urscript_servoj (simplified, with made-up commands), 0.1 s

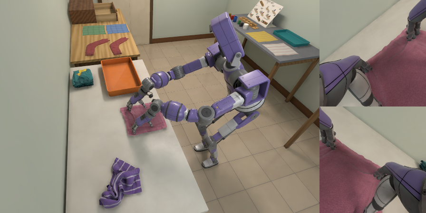R joints 93 12 -46 57 30 -74 32, 703 -101 23, -11 0 -99, 99 -3 -11, 96, tips 15 -13 123, 21 106 124, 4 106 125, -13 107 121. L joints 104 16 -74 55 51 -64 40, 703 79 22, -11 0 -99, -99 4 11, 96, tips 15 12 123, 21 -106 124, 4 -106 125, -13 -107 122. Torso joints 345. Base. Camera 867 860 1034, -23 -66 -71, -96 28 5
right: servoj([1.6225, 0.2077, -0.8113, 0.9941, 0.5160, -1.2914, 0.5575])
right: rq_move(0)
right: set_thumb([0.015, -0.013, 0.123])
right: set_index([0.021, 0.106, 0.124])
right: set_middle([0.004, 0.106, 0.125])
right: set_ring([-0.013, 0.107, 0.121])
left: servoj([1.8225, 0.2762, -1.2931, 0.9663, 0.8894, -1.1214, 0.6968])
left: rq_move(0)
left: set_thumb([0.015, 0.012, 0.123])
left: set_index([0.021, -0.106, 0.124])
left: set_middle([0.004, -0.106, 0.125])
left: set_ring([-0.013, -0.107, 0.122])
set_torso([0.345])
set_base([0.000, 0.000, 0.0000])

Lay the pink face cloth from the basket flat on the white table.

right: servoj([1.6452, 0.1830, -0.8099, 0.9209, 0.5207, -1.2607, 0.5327])
right: set_middle([0.004, 0.109, 0.125])
left: servoj([1.8302, 0.2404, -1.2866, 0.8848, 0.9060, -1.1026, 0.6521])
left: set_middle([0.005, -0.109, 0.126])
